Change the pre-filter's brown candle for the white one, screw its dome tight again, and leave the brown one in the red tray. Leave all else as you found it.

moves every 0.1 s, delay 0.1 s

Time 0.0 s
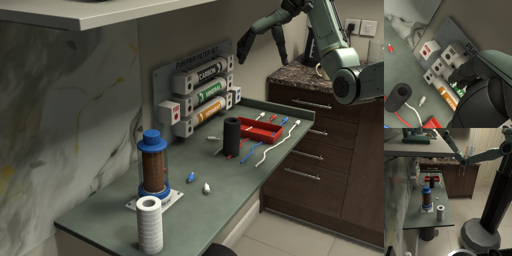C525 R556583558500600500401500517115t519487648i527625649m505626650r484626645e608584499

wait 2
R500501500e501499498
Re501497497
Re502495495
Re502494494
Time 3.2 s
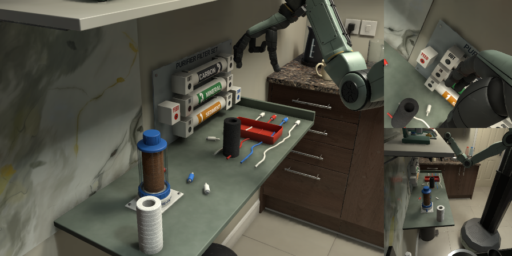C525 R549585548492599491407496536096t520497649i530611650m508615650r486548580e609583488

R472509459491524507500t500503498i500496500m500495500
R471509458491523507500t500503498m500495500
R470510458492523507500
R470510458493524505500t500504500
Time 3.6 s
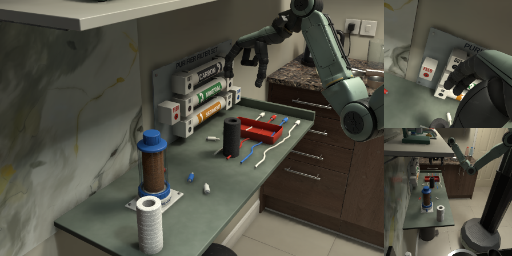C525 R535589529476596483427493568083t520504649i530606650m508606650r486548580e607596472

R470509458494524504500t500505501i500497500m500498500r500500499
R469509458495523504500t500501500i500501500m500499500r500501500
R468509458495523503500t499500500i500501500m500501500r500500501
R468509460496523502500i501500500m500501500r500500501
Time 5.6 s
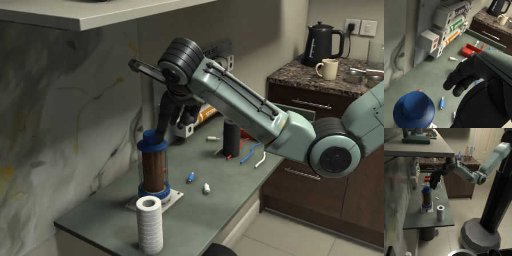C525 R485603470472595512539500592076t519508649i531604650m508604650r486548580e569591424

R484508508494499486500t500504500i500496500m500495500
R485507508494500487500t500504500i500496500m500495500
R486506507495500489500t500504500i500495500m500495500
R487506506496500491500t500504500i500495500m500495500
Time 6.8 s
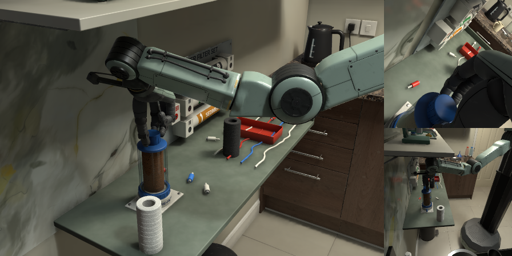C525 R474609475501600500538500592042t520524649i531586650m508584650r486548580e550565431

Rt500505500m500500499
Rt500505500m500501500
Rt500511498i499491498m500493498r500500498
Rt502523493i498483496m500485495r500500496
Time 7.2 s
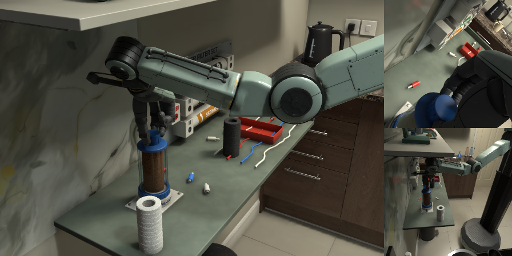C525 R474609475500600500538500592038t520528649i531586651m508584650r486548580e550565431

Rt502527492i498481495m499483494
Rt503531490i498481495m499483494r500500496
Rr500500497
Rt503527492i498484496m500486495r500500497
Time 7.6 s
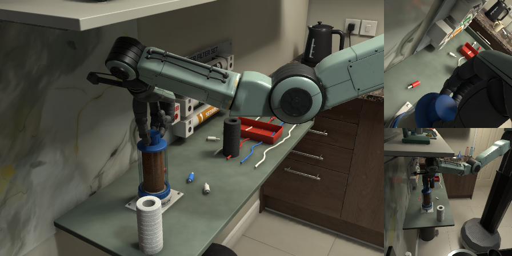C525 R474609476501600500538500592034t520529648i531584650m507581650r486549575e550565431

R500499499500499500500t503533489i498481494m500483493r500501497
R500499500500497500500t504536487i498479493m500481492r500501497
R500499500500493500500i497479494r500501497
R499499500499487501500t503536487i497479494r500501497
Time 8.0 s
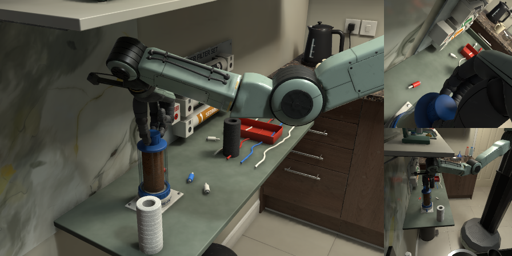C525 R474609476501600500535500594034t521529648i531583650m508581649r486549571e550566431

R499499500500480501500m499482493r500501497
R499499500500473500500
R498499500500467500500t499536487m500483493r500501499
R499499500500462500500
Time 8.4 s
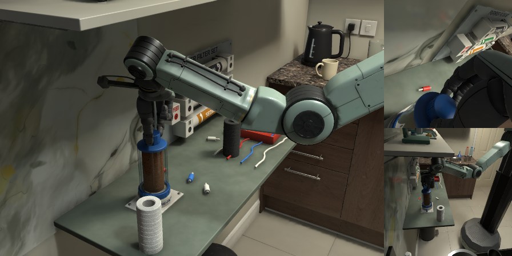C525 R474609476501600500503500600033t523529649i530584650m507579649r486551568e556576430

R499499500500460501500
R499499500500460501500
R500499500500459500500
R500499499500459500500
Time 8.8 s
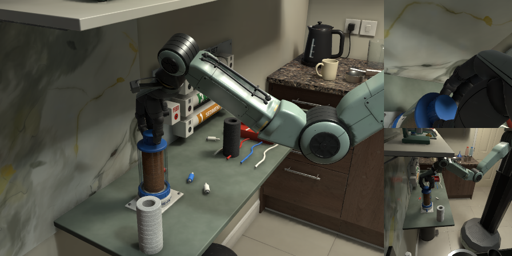C525 R474609476501600500446500584034t520529648i531584650m507581650r486551568e567588433

R500499499499460500500
R500499500499461500500
R500499499499461500500
R500499499499461500500
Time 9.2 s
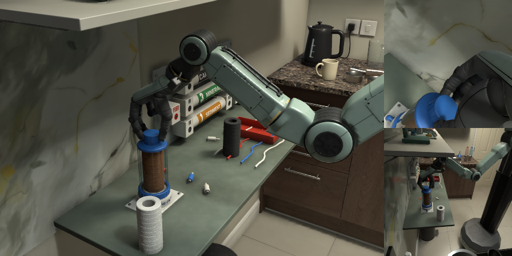C525 R474608477500600501407500537034t519529648i531583650m508581650r486551568e573592440

R500499499499461500500
R500500499499461500500
R500500499500461500500
R501500499500462500500
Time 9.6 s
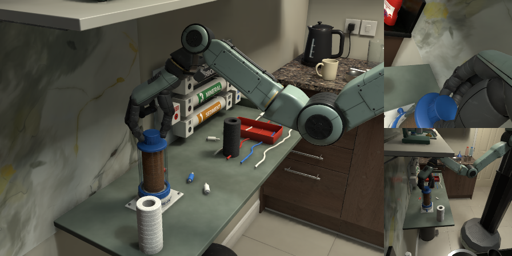C525 R473608477500600501402500478034t519529648i531583650m508581650r486551568e572587450

R500500499499463499500
R500500499499466499500
R501499499500470500500
R501499499500477500500
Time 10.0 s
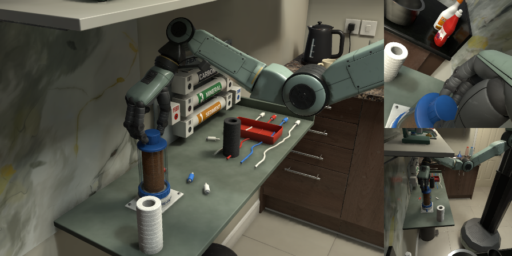C525 R473608477500600500428500431034t518529648i531583650m508581650r486551568e565573458

R501499499500484499500
R501499499500492499500
R501500500500498500500
hold
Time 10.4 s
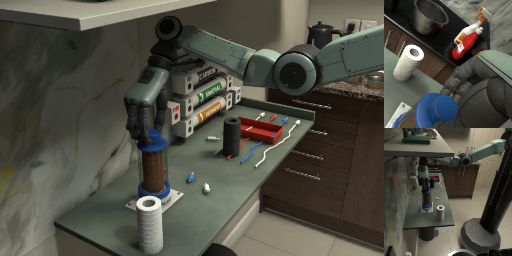C525 R473608476500600499444500417034t518529648i531583650m508581650r486551568e560562462

hold
Rt503523494i499488497m500489496
R501500500501501500500t500504500i500498500m500498500
R501500500501502500500t500499500i500501500m500501500
R501500500500503499500
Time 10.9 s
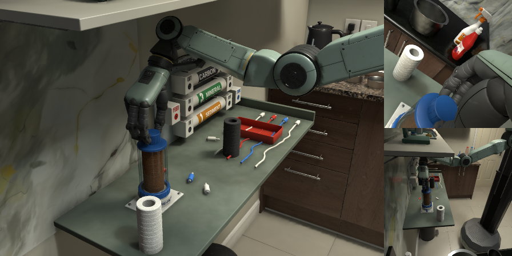C525 R473608476499600500444499417035t518528649i531583650m508581650r486551568e560563462

R501500500500504499500i500501500
R501500500500507500500t501500500m500501500
R501500500500515500500t501497500i499504500m500504500
R501500500501524500500t501493500i499507500m500508500r500498505
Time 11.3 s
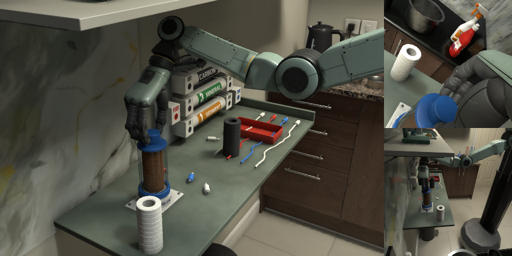C525 R473608476500600500438500421039t517526649i531585650m507583650r486551568e561566461

R500500499501531500500t501494500r500499506
R500500499500534500500t501497500i500502500m501504500r500499506
R500500499500535500500t501500500r500499506
R500501499500537500500r500499506
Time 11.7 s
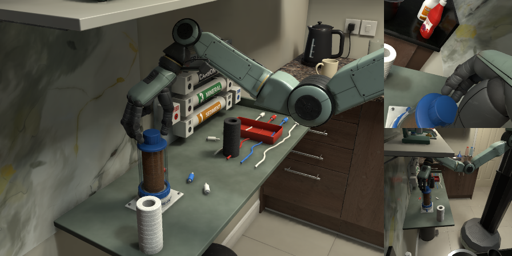C525 R473608476500600500411500455052t519520649i530591650m508591650r486550573e568580455

R500500500500538501500t500501500r500499504
R500500499501538500500t500501500
R500500499501538500500
R499500499501538500500
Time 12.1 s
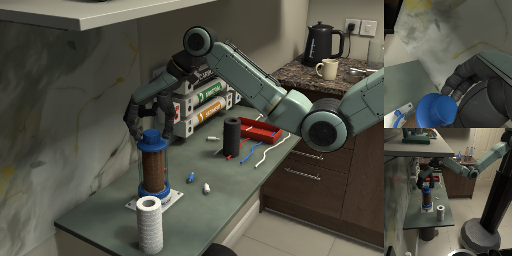C525 R474608476500600500401500512051t519521649i530591650m508591650r486548579e574590446

R499501500500539499500
R500501500500540499500
R500500499501540499500
R499500499501540499500
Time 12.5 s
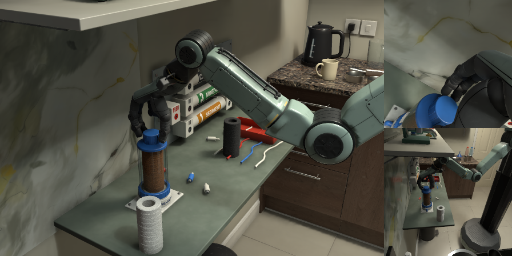C525 R474608476500600499425501566050t519521649i530591650m508591650r486548579e572591437

R499500499501540499500
R499500499501539499500
R499500499500538499500
R500500500500537499500
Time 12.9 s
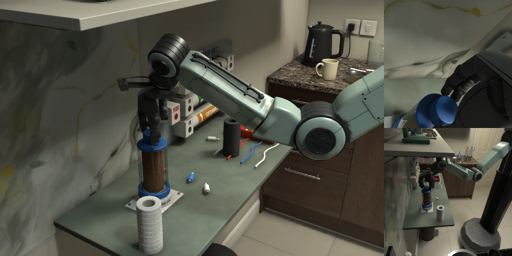C525 R473608476499600500476500597050t519521649i530591650m508591650r486548579e563584431

R500500500500534499500
R500499499500529499500
R500499499500520499500
R500499500500512500500
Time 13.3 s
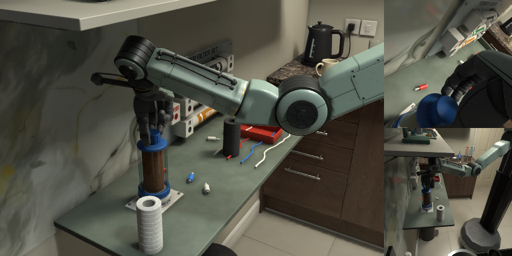C525 R473608476500600500528500596050t519521649i530591650m508591650r486548579e552569431

R501500500500505500500
hold
hold
hold
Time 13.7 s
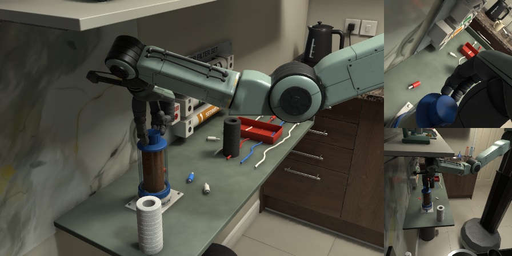C525 R474608476500600500538500592050t519521649i530591650m508591650r486548579e549564431

Rt500502500i500496500m500497500
R500500500500499500500t500505500i500494500m500495500
Ri500494500m500495500
R500499500500499500500t500504500i500494500m500495500
R500499500500499500500t500504500i500493500m500495500
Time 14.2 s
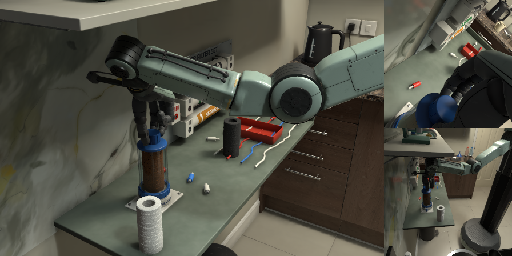C525 R474608476500600500537500593041t519526649i531585650m508586650r486548579e550565431

R500500500500498500500t500504500i500499499m500494500
R500500500500497500500t500506499i500494499m500497499
R500500499500494500500t502521495i499487497m499491496r500500497
R499500499500485500500t502528492i498484496m499488495r500500496
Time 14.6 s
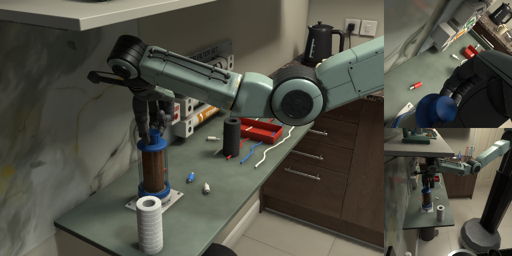C525 R474608476500600500533500594037t520527649i531583650m508583650r486548579e550566431

R499500500500476500500
R500500500500469500500t503529492i498482495m500486495r500500497
R500500500500464500500t504533490i498480494m500484494r500500497
R500500500500463500500t504538487i497478493m500481493r500500497
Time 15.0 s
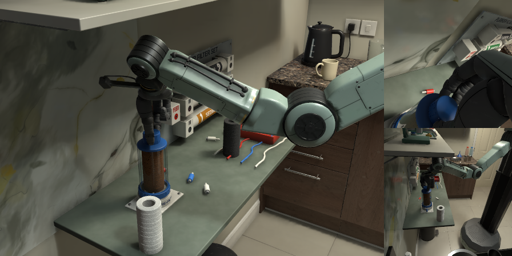C525 R473608476501600500494500600034t519529648i531582650m508582650r486548574e557577430

R500500500500462500500r500501497
R500500500500461500500m499482493r500501497
R500500500500460500500r500501497
R500500500500460500500
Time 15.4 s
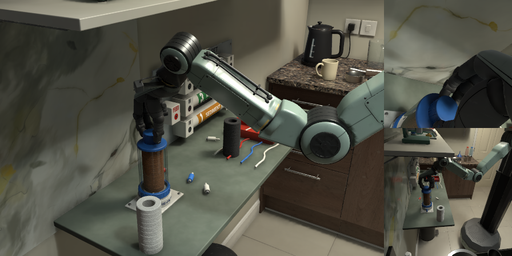C525 R473608476501600500439500579034t519529648i531582650m508582650r486549570e568589434

R500500500499460500500t505538486r500501498
R500500500499461500500
R500500500500462501500
R500500500500462500500i497478493r500501499
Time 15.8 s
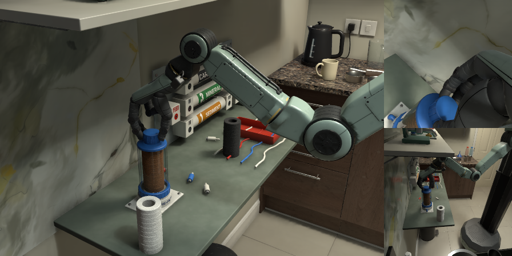C525 R473608476501600501405500530034t519529648i531582650m507582650r486550568e573591441

R500500500499461500500
R500500500499460500500
R500500500499460500500
R500500500499462500500
